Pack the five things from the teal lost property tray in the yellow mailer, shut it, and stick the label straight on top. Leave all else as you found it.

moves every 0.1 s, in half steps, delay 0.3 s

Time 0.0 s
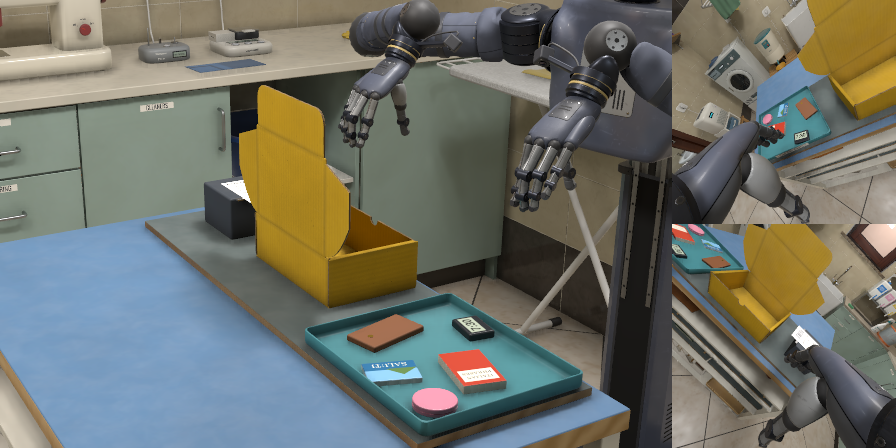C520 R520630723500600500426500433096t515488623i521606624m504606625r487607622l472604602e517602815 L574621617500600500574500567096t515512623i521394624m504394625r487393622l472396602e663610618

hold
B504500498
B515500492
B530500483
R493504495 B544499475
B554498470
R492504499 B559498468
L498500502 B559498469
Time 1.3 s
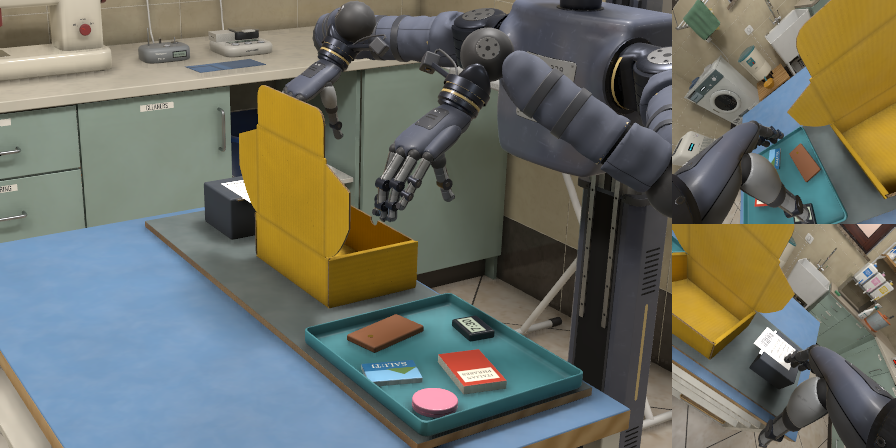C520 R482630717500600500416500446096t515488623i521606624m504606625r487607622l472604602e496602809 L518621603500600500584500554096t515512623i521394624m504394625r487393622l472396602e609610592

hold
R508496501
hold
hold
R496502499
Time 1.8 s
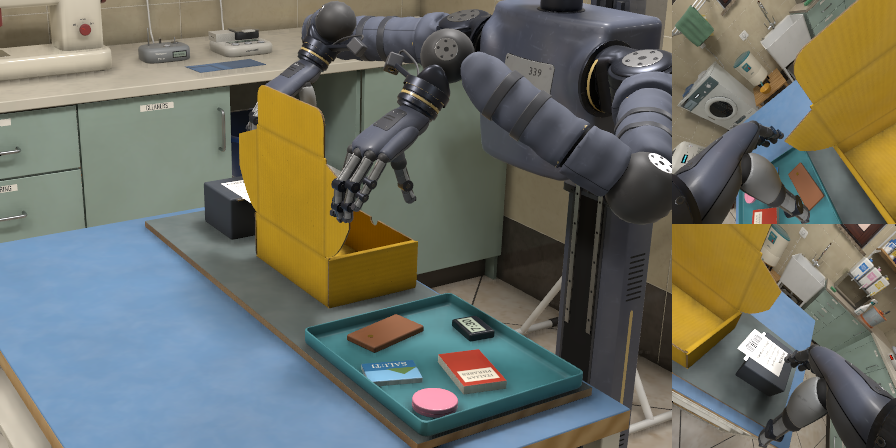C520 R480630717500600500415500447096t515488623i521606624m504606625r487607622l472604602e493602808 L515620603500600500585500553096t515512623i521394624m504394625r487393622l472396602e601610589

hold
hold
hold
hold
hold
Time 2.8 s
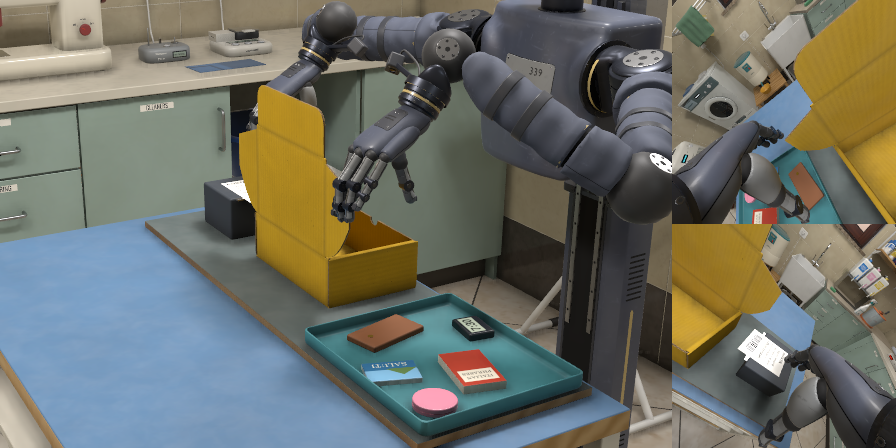C520 R479630717500600500415500447096t515488623i521606624m504606625r487607622l472604602e493602808 L514621603500600500585500553096t515512623i521394624m504394625r488401623l472398604e601610589

Lr501510465l502522458
Lr501501486l500502477
Lr500500495l501500494
L503502496t500495501i501509501m500506500l501499496
L513512484500504500500t500488501i501514501m500512500
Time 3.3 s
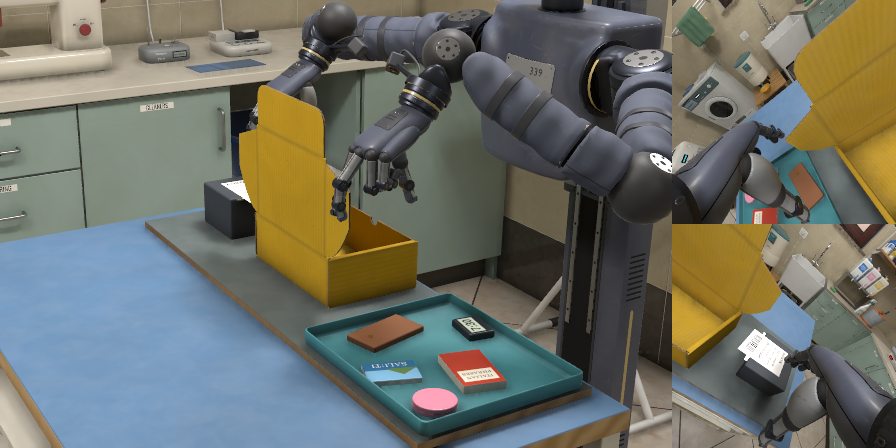C520 R479630717500600500415500447096t515488623i521606624m504606625r487607622l472604602e493602808 L514621603500600500585500553096t515512623i523394624m506394625r490460568l478462564e601610589

L525524467500506500500t500488501m500512500
L540538447500508500500t500494500m500505500
L550546435500512500500t500498500
L553548431500512500500t500493501i499503500m500503500r500500499l500500499
L551548433500512500500t500499500i500501500m501500500l501500500
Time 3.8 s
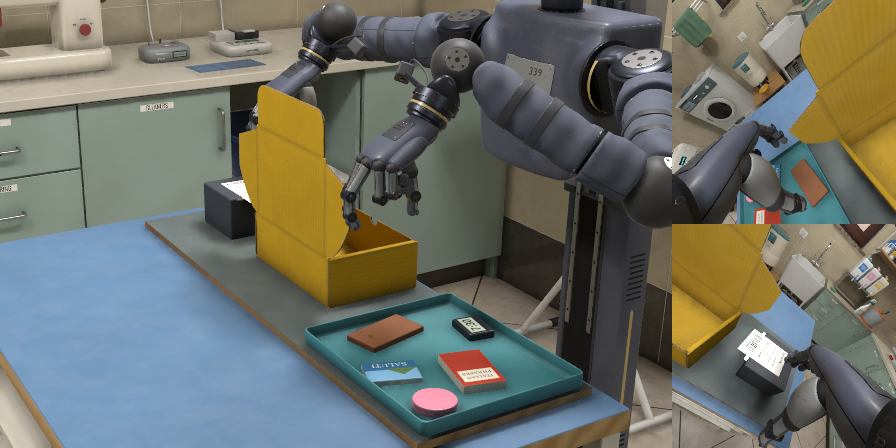C520 R479630717500600500415500447096t515488623i521606624m504606625r487607622l472604602e493602809 L520627595500600500588500548078t515500624i524408625m506406625r490460566l479461560e610612587

L549550433500512500500t500495500i500502500m500503500l500500499
L551550433500512500500t500501500i500499500l500500501
L551550433500512500500t500501500m500502500
L551550433500512500500r500500501
L548554435500512500500i500499500
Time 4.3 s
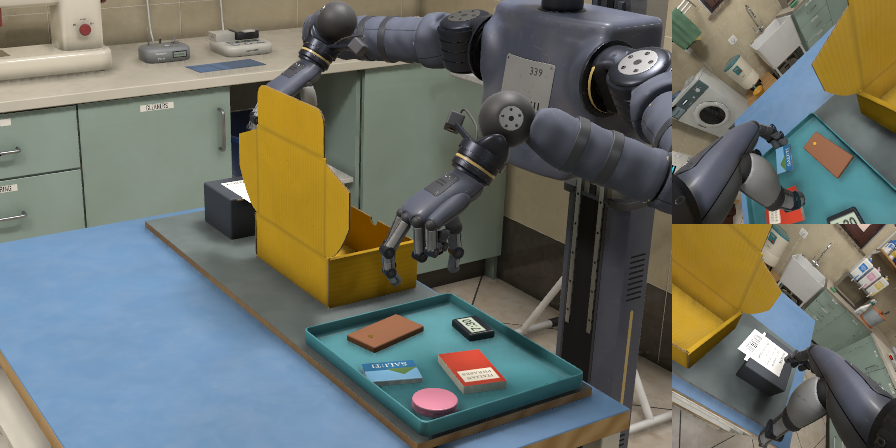C520 R479630717500600500415500447096t515488623i521606624m504606625r487607622l472604602e493602809 L532639578500600500592500539071t515496625i524410625m506408625r490460566l479461559e632613588

L543554444500510500500
L528552464500506500500l500500499
L513542484
L505522495
hold
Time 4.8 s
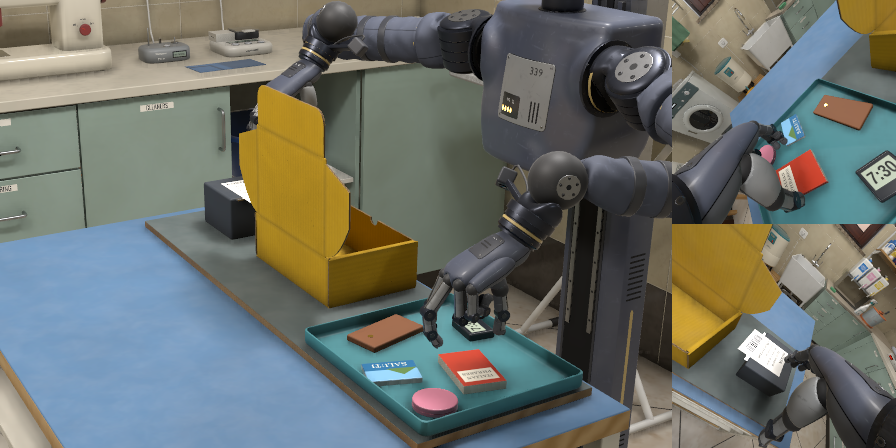C520 R479630717500600500415500447096t515488623i521606624m504606625r487607622l472604602e493602809 L544654563500600500595500530073t515498625i524409625m506409625r490460566l478461560e644611590

L500500502
hold
L500506500500502500500t500496500i500505500m500505500
L498520500
L498530502500504500500i500505500m500505500
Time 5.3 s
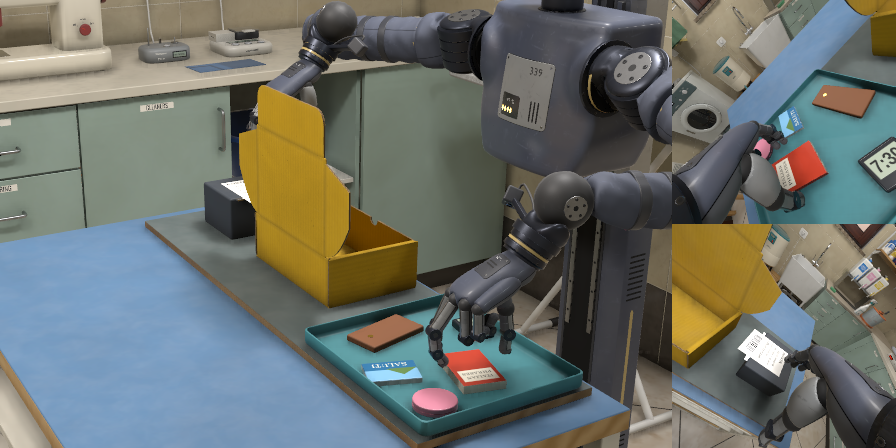C520 R479630717500600500415500447096t515488623i521606624m504606625r487607622l472604602e493602808 L544656563500600500595500530073t515498625i524409625m506409625r490460566l478461559e644612590

L500530502t500496500i500505500m500505500
L500522500i500505500m500505500
Lt500497500i500505500m500505500
Lt500496500i500505500m500505500
L502504500i500505500m500505500
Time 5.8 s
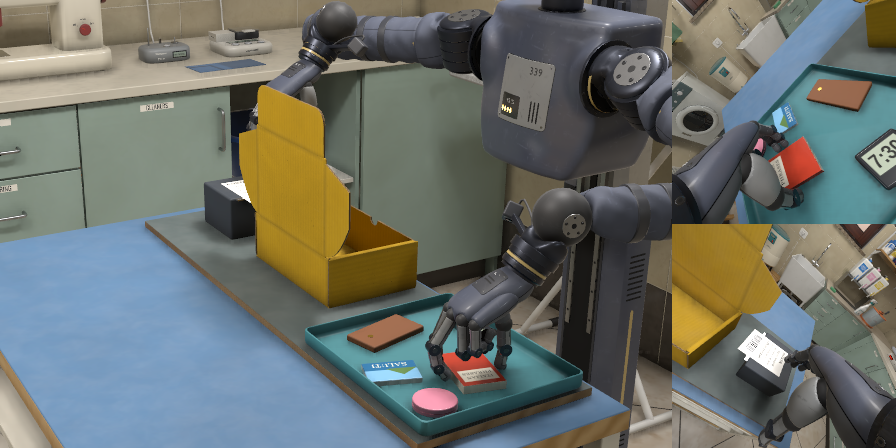C520 R479630717500600500415500447096t515488623i521606624m504606625r487607622l472604602e493602808 L544662563500600500596500528060t515492625i524417625m506416625r490460566l478461559e644613590

Lt500501500i500505500m500505500
Lt500499500i500501500m500501500
Lt500494500i500502500m500502500r500499498l501500499
Lt500488499i499503499m500503499r500500497l501500497
Lt500487499i499505499m500504499r500500497
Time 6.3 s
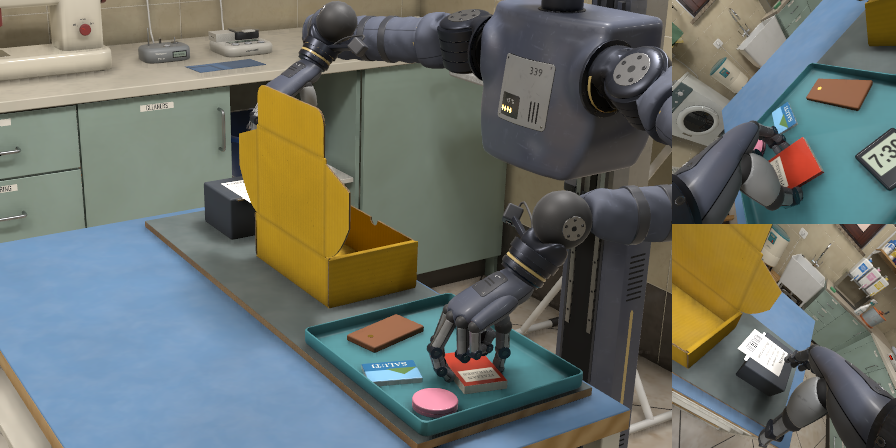C520 R479630717500600500415500447096t515488623i521606624m504606625r487607622l472604602e493602808 L544662563500600500596500528056t515492625i524421625m506421625r490460566l478461559e644613590

Lt501487499i499506499m500506499r500500497l501499497
Li500507500r500500497
Lr500500497l501499498
Lr500500497l500500498
L500498500
L500482500r500499497l500500498
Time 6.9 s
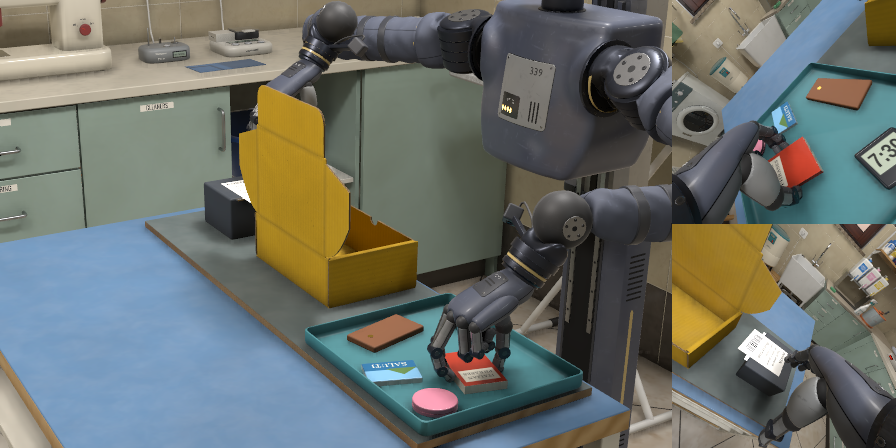C520 R479630717500600500415500447096t515488623i521606624m504606625r487607622l472604602e493602808 L544662563500600500596500528053t515490624i524421625m506421625r490460562l479460555e644613590

L497458508e501482496
L490434529500502500500
L479428556500504500500r500499498l500499499
L468444580500506500500
L461466595500508500500
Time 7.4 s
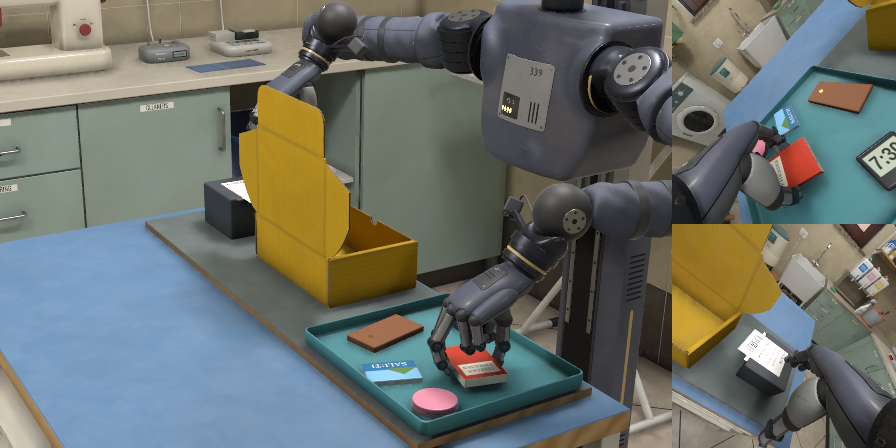C520 R479630717500600500415500447096t515488623i521606624m504606625r487607622l472604602e493602808 L543654565500600500596500527053t515490624i524421626m507421625r490459558l479460552e644611590

L458474601500508500500r499499499l500499499
L460476601500508500500
L460474601500508500500
L460476601502508500500
L458476601502508500500
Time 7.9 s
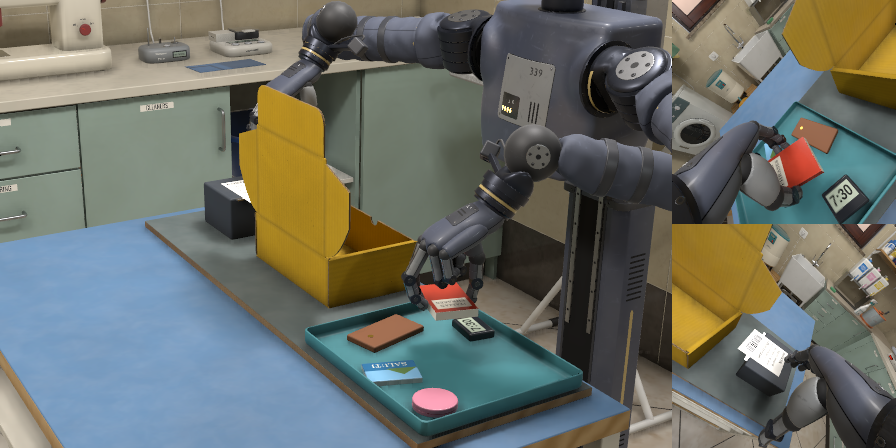C520 R479630717500600500415500447096t515488623i521606624m504606625r487607622l472604602e493602808 L533644589500600500598500521053t515490624i524421626m507421625r490458556l478458551e635614588

L456478603500508500500
L454482602500508500500
L452486600500508500500e407510512
L451490598502508500500e406506518
L447494597502508500500
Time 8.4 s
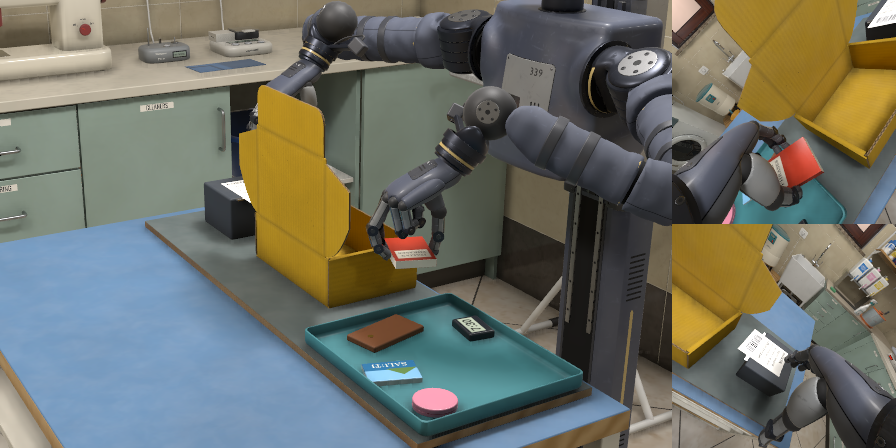C520 R479630717500600500415500447096t515488623i521606624m504606625r487607622l472604602e493602808 L522638617500600500599500514053t515490624i524421626m507421625r490458556l478458551e614619589

L445496597500508500500
L443500597500508500500
L443508595500506500500
L446520589500506500500
L450546575500506502500
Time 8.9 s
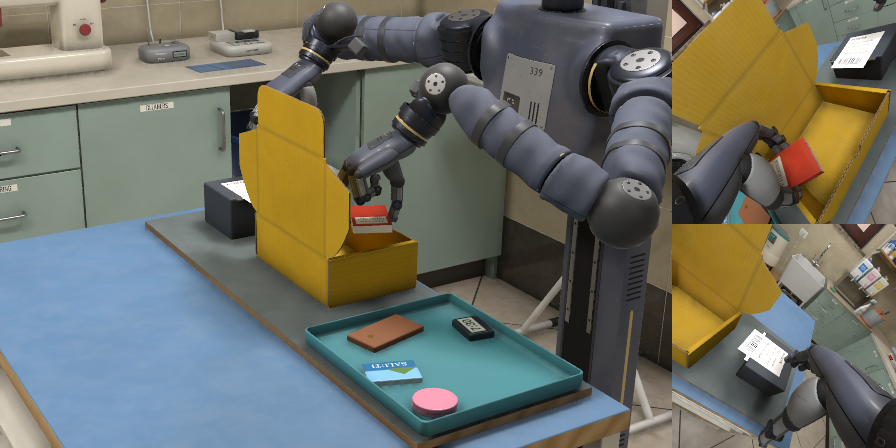C520 R479630717500600500415500447096t515488623i521606624m504606625r487607622l472604602e493602808 L509636640500600500600500507053t515490624i524421626m507421625r490458556l478458551e588621596

L457572556500506502500
L471596532
L484596512e512542514
L494572501e518528503
L500538498
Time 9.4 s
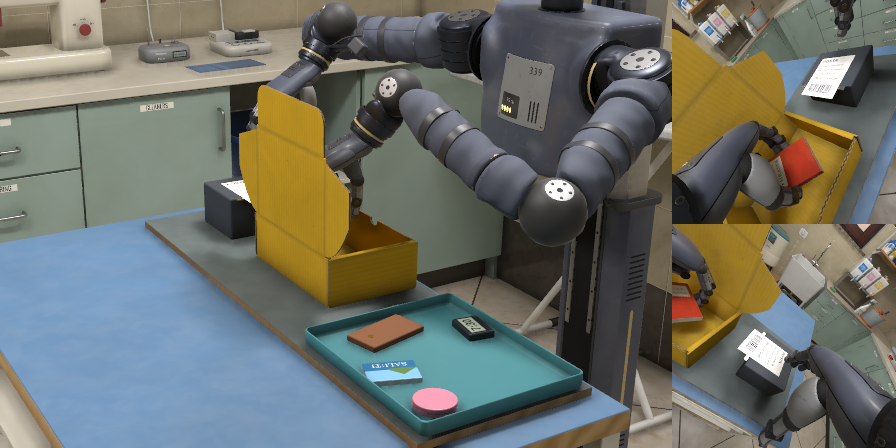C520 R479630717500600500415500447096t515488623i521606624m504606625r487607622l472604602e493602808 L495651661500600500600500502053t515490624i524421626m507421625r490458556l478458551e575629608

L500516498
hold
hold
hold
L502502500t501492499i499504499m500504499
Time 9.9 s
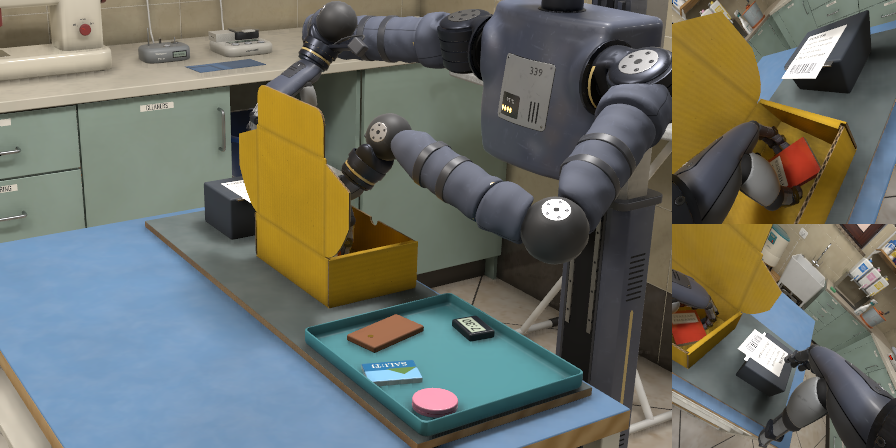C520 R479630717500600500415500447096t515488623i521606624m504606625r487607622l472604602e493602808 L494662661500600500600500502053t515490624i524421626m507421625r490458556l478458551e577633608

L502504500t500498500i500501500m500501500
Lt500501500i500499500m500499500
Lt500502500i500497500m500497500
L500498500t500503500i500496500m500496500
L500490500t500505500i500493500m500493500r500500501l500500501
L502468500t500503500i500494500m500494500r500500503l500502504
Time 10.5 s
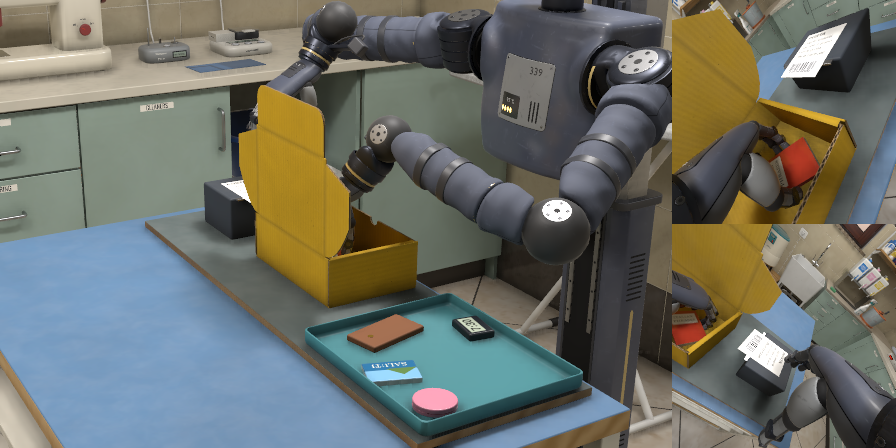C520 R479630717500600500415500447096t515488623i521606624m504606625r487607622l472604602e493602809 L494662661500600500600500502057t515492624i524419625m507419625r490458556l478458551e578633608

L506442501t499500500r500501503l500501503
L513418494500496500500t500499500r500502506l501502505
L521406483500488500500t500499500r500500504l500500503
L530416462500478500500t500499500r500500503l500499503
L539438443500468498500r500500502l501500502
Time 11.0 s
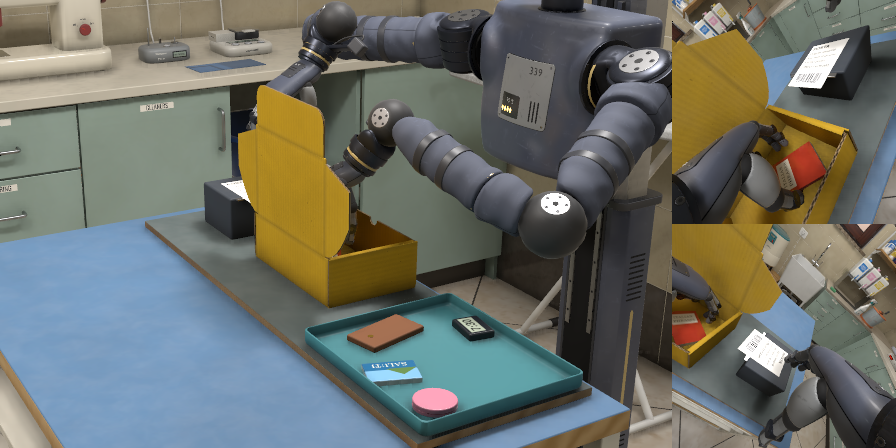C520 R479630717500600500415500447096t515488623i521606624m504606625r487607622l472604602e493602809 L496648660500600500600500504066t515495624i524413625m507413625r490460561l478460556e575628607

L545464432500464498500r500500502l501500501
L545482428500464500500r500500502l501500501e541486468
L543494428500462500500r500500502l500501501
L541498429500462500500
L543500430500464498500
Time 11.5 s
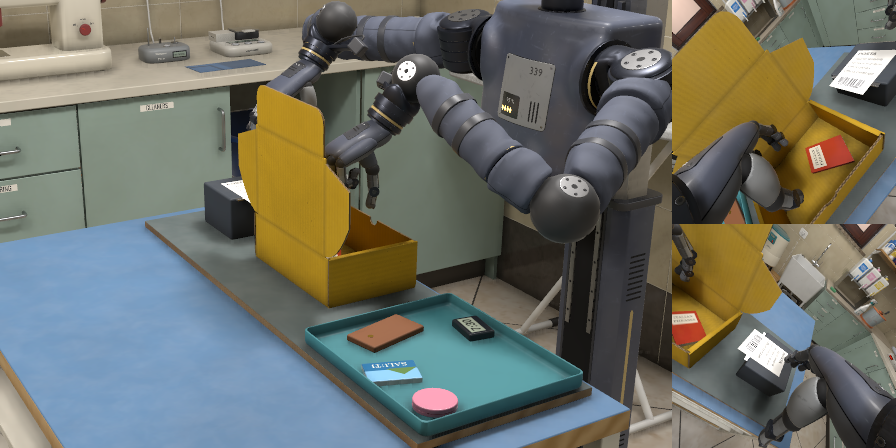C520 R479630717500600500415500447096t515488623i521606624m504606625r487607622l472604602e493602809 L507636644499600500594500533066t515494624i524413625m507413625r490459564l479460558e581622600

L543502430500464498500l501500501
L541500429498462500500e549472471
L541502429498462500500e551466471
L537502427500464498500
L531504428500464498500r500501500e541482484
